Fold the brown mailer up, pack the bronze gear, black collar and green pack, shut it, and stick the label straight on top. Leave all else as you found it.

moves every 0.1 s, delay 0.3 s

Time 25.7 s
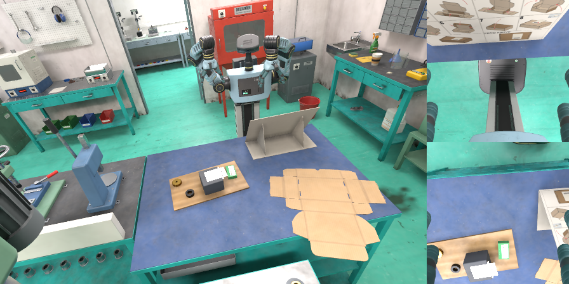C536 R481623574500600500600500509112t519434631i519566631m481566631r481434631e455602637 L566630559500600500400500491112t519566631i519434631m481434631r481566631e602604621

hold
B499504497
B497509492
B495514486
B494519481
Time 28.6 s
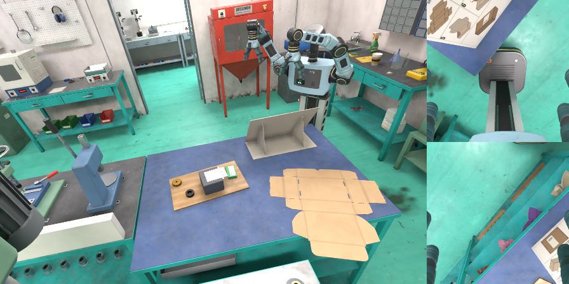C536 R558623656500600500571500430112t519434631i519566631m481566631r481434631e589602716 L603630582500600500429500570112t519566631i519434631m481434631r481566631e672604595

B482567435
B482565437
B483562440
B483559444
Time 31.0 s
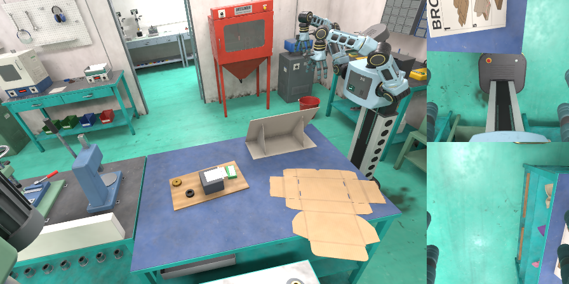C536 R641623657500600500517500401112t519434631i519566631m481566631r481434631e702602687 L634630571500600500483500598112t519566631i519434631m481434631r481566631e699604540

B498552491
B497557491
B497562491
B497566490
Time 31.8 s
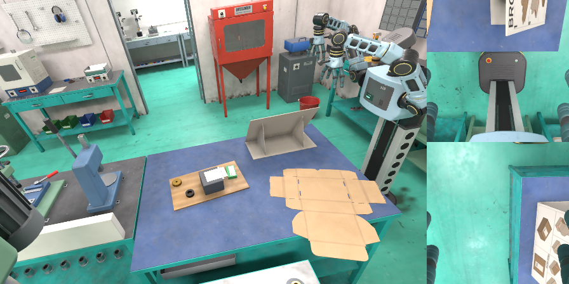C536 R652623620500600500513500401112t519434631i519566631m481566631r481434631e715602648 L642630534500600500487500599112t519566631i519434631m481434631r481566631e705604501

B497577488
B497578488
B497578488
B497577488
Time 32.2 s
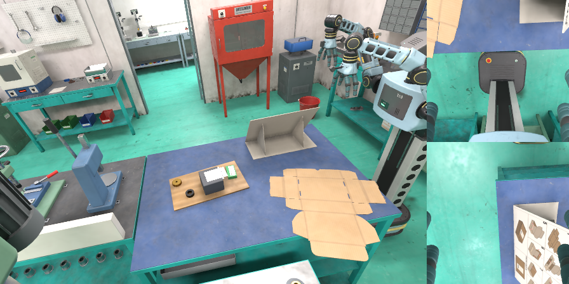C536 R659623594500600500510500400112t519434631i519566631m481566631r481434631e722602620 L646630508500600500490500600112t519566631i519434631m481434631r481566631e708604473

B497575488
B497573488
B497571489
B497569490
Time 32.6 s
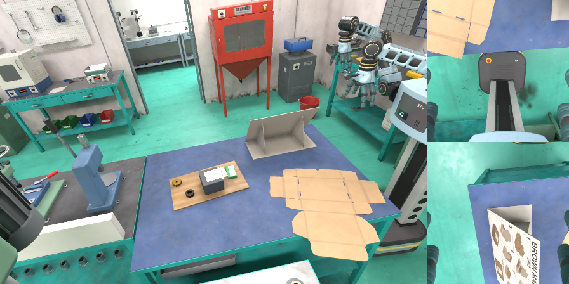C536 R665623565500600500506500400112t519434631i519566631m481566631r481434631e730602589 L649630480500600500494500600112t519566631i519434631m481434631r481566631e710604443

B497566490
B497562490
B498557491
B498552492
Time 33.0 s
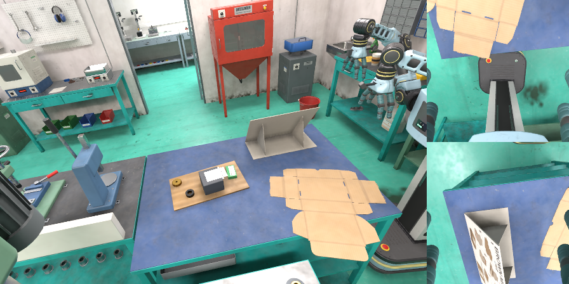C536 R670623539500600500503500400112t519434631i519566631m481566631r481434631e735602561 L652630454500600500497500600112t519566631i519434631m481434631r481566631e711604416

B498547493
B498542494
B498536494
B498530495
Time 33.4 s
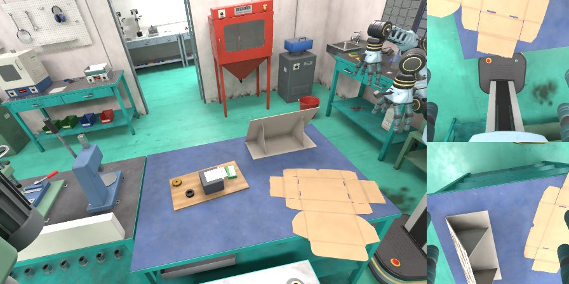C536 R674623516500600500500500400112t519434631i519566631m481566631r481434631e739602537 L653630433500600500500500600112t519566631i519434631m481434631r481566631e711604393

B499524496
B499517498
B500511498
hold
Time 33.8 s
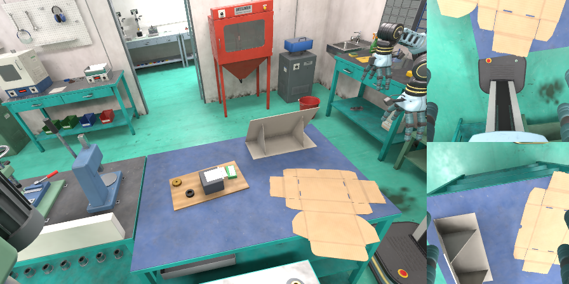C536 R676623502500600500498500400112t519434631i519566631m481566631r481434631e742602522 L654630419500600500501500600112t519566631i519434631m481434631r481566631e711604378

hold
hold
hold
hold
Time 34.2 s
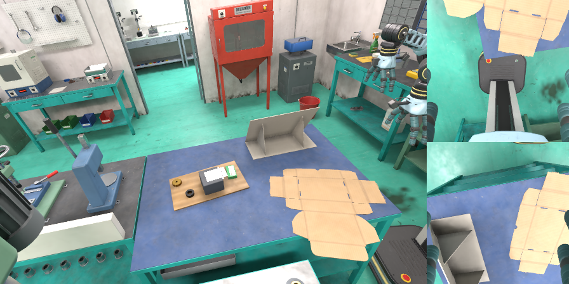C536 R676623498500600500498500400112t519434631i519566631m481566631r481434631e742602517 L653630415500600500502500600112t519566631i519434631m481434631r481566631e711604373

hold
hold
hold
hold
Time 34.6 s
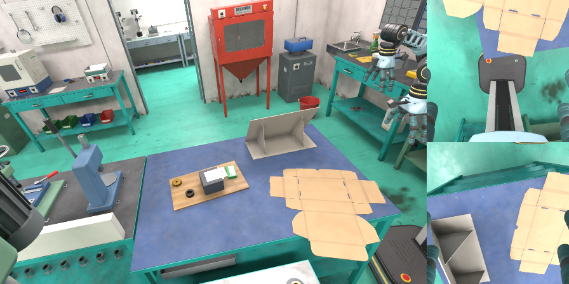C536 R676623499500600500498500400112t519434631i519566631m481566631r481434631e743602517 L654630416500600500502500600112t519566631i519434631m481434631r481566631e711604374

hold
R502499500499499501500
R503497504496495503500
R504496510492491507500e512507513
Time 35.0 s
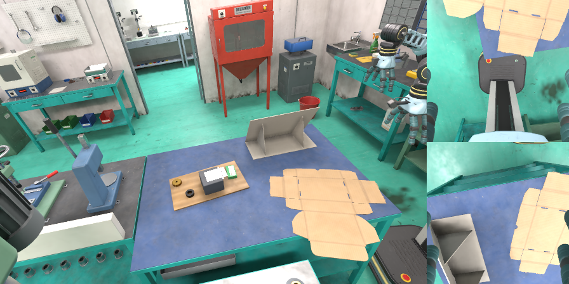C536 R676623499500600500498500400112t519434631i519566631m481566631r481434631e743602517 L653630415500600500502500600112t519566631i519434631m481434631r481566631e711604374

R505494517488485512500e519511521
R506494521484479517500e526517528
R507492524481473523500e529526535
R506493524479467530500e531536540
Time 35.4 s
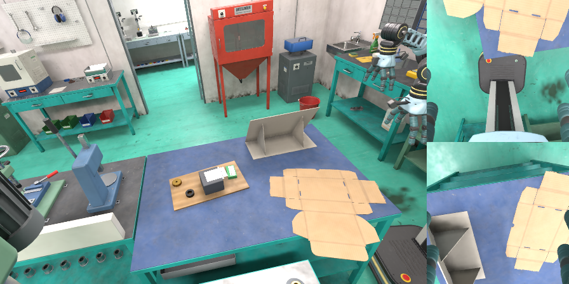C536 R677622500497600496502496400112t519434631i519566631m481566631r481434631e744603520 L653630415500600500502500600112t519566631i519434631m481434631r481566631e711604374

R504492522478462537500e529546543
R501491516478457546500e524556544
R499488507479454554500e515566543
R497483496480453562500e502574539
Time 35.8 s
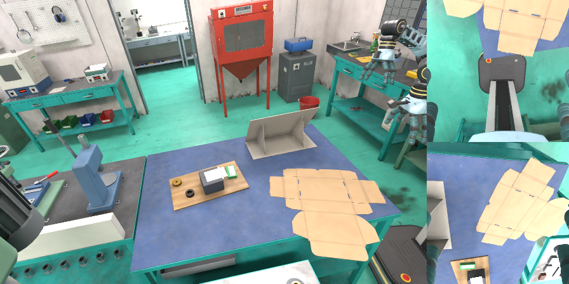C536 R678620507477593472533481408112t519434631i519566631m481566631r481434631e754611530 L654630415500600500502500600112t519566631i519434631m481434631r481566631e711604374

R496476482482454570500e487576532
R495469466483456576500e469576524
R493470453485461576500e450571514
R484489441491465565500e432563503 Le500500501
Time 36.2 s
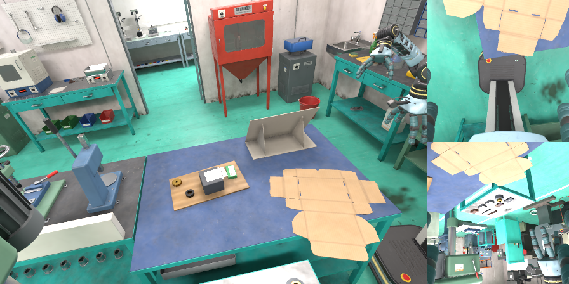C536 R678616511454561435581499442112t519434631i519566631m481566631r481434631e761631544 L654630416500600500502500600112t519566631i519434631m481434631r481566631e711604374

R468525429500469547500e419553490
R456565414510470527500e418540479
R457599408516472506500e432526475
R472619414518474489500e452521477
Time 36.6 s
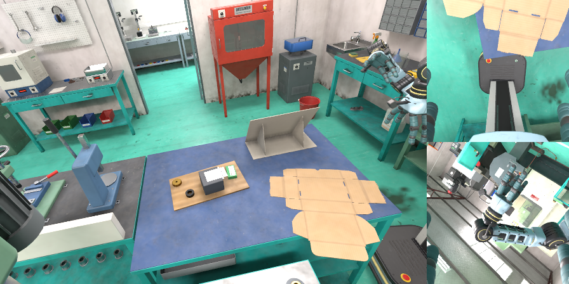C536 R674607498462511408573564478112t519434631i519566631m481566631r481434631e748656551 L654630415500600500502500600112t519566631i519434631m481434631r481566631e711604373

R491627426518476480500e466518480
R509624439517478477500e475516483
R522616449516479477500e479515484
R531605459515480479500e480512484
